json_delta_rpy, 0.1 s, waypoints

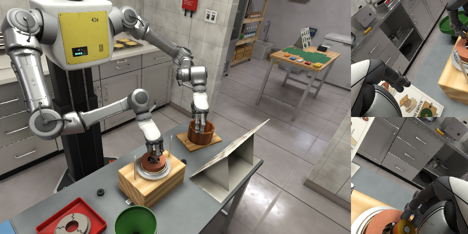R 598 -2 212, 0 1 -100, 98 -20 0, 24, tips 15 31 134, 27 71 135, 6 71 134, -11 47 60. L 618 239 264, 0 0 -100, -82 57 0, 104, tips 9 10 133, 26 -113 135, 7 -113 135, -11 -43 72. Base. Camera 1096 -488 865, -53 64 -56, 72 68 10

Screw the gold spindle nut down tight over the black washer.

{"right": {"position": {"x": -1.0, "y": 0.7, "z": 0.5}, "rotation": {"roll": -0.1, "pitch": 0.1, "yaw": -3.0}, "grip": 0.10, "thumb": {"thumb_x": 1.5, "thumb_y": 31.0, "thumb_z": -12.0}, "index": {"index_x": -3.6, "index_y": -18.9, "index_z": -6.3}, "middle": {"middle_x": 0.2, "middle_y": -15.2, "middle_z": -5.8}, "ring": {"ring_x": 0.0, "ring_y": -0.7, "ring_z": 0.3}}, "left": {"position": {"x": -0.4, "y": -0.6, "z": 0.5}, "rotation": {"roll": 0.0, "pitch": -0.3, "yaw": 0.0}, "thumb": {"thumb_x": -0.4, "thumb_y": 0.7, "thumb_z": 0.0}, "index": {"index_x": -0.2, "index_y": -0.4, "index_z": 0.0}, "middle": {"middle_x": 0.0, "middle_y": 0.1, "middle_z": 0.0}, "ring": {"ring_x": 0.0, "ring_y": 0.0, "ring_z": -0.1}}, "base": {"forward": -0.5, "left": 0.5, "turn_left": 0.0}}
